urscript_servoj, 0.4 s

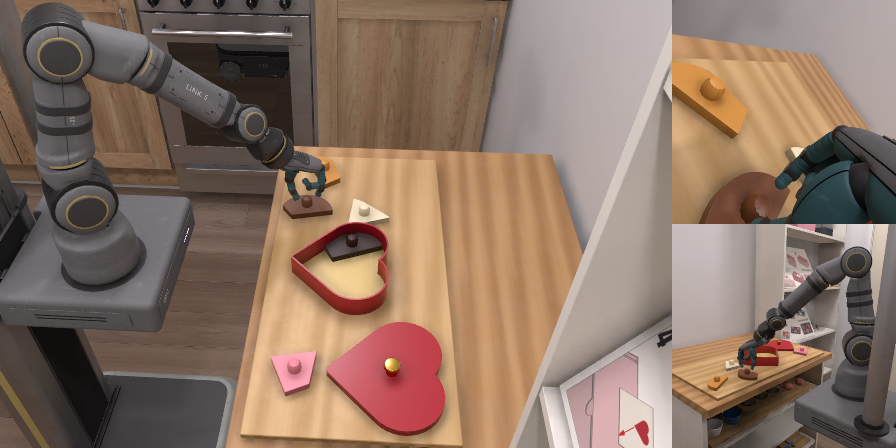R joints -32 1 -7 134 -31 10 38, 414 165 55, 0 0 -100, 96 28 0, 18, tips 13 18 105, 13 61 105, 5 36 62. Torso joints 516. Base. Camera 527 -765 860, -4 72 -69, 100 6 0
servoj([-0.5579, 0.0221, -0.1145, 2.3308, -0.5463, 0.1751, 0.6649])
rq_move(199)
set_thumb([0.013, 0.018, 0.105])
set_index([0.013, 0.061, 0.105])
set_middle([0.005, 0.036, 0.062])
set_torso([0.516])
set_base([0.000, 0.000, 0.0000])

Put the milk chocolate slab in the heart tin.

servoj([-0.6057, 0.0717, -0.1606, 2.3448, -0.7755, 0.1237, 0.9069])
set_index([0.013, 0.060, 0.106])
set_middle([0.005, 0.036, 0.063])
set_base([0.000, 0.000, -0.0002])
